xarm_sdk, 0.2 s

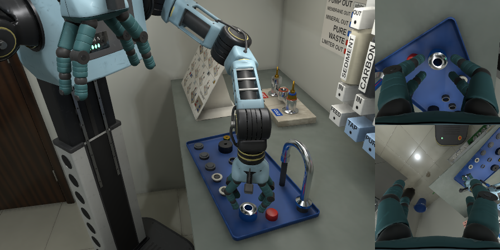R 366 -189 444, 0 0 -100, 0 100 0, 112, tips 19 -66 131, 19 66 131, -19 66 131, -19 -66 131. L 495 38 56, 0 0 -100, -91 -40 0, 44, tips 19 30 131, 19 -30 131, -19 -30 132, -19 30 131. Base. Camera 717 -435 586, -56 66 -51, 79 61 -7
right.set_servo_cartesian([365.9, -188.7, 444.3, 179.9, -0.1, -180.0])
right.set_gripper_position(850)
right.move_thumb(18.6, -65.9, 131.2)
right.move_index(18.6, 65.7, 131.2)
right.move_middle(-18.6, 65.7, 131.2)
right.move_ring(-18.6, -65.7, 131.2)
left.set_servo_cartesian([495.2, 37.6, 55.5, -179.8, 0.0, -66.2])
left.set_gripper_position(336)
left.move_thumb(19.0, 30.4, 131.1)
left.move_index(18.6, -29.9, 131.4)
left.move_middle(-18.6, -30.4, 131.5)
left.move_ring(-18.6, 30.4, 131.4)
base.move(0.0, 0.0, 0.0)

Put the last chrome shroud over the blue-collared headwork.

right.set_servo_cartesian([365.8, -188.7, 444.3, 180.0, -0.1, -180.0])
left.set_servo_cartesian([495.4, 37.6, 38.9, -179.9, 0.0, -66.7])
left.move_middle(-18.6, -30.3, 131.6)
left.move_ring(-18.6, 30.3, 131.4)
